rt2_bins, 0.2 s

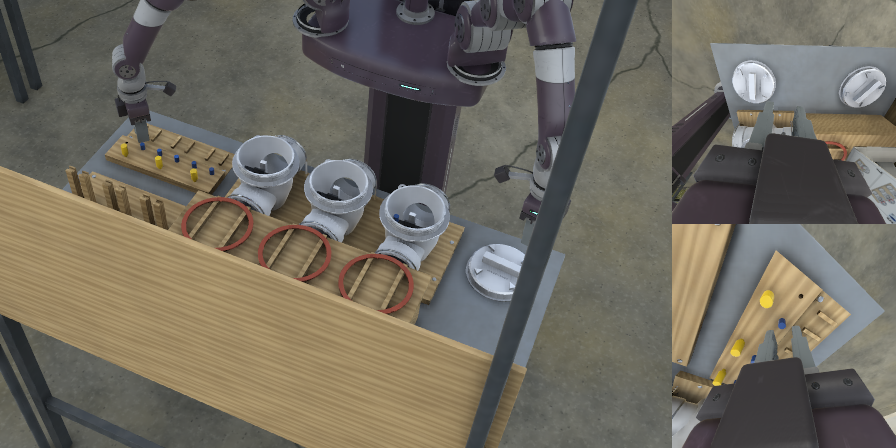R 316 -559 69, -1 1 -100, -70 -71 0, 24. L 408 432 283, 0 0 -100, 99 -17 0, 30. Base. Camera 1574 491 1559, -61 -25 -76, -41 91 3

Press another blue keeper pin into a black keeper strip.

0 128 129 128 128 128 128 190 128 128 128 128 128 128 174 128 128 128
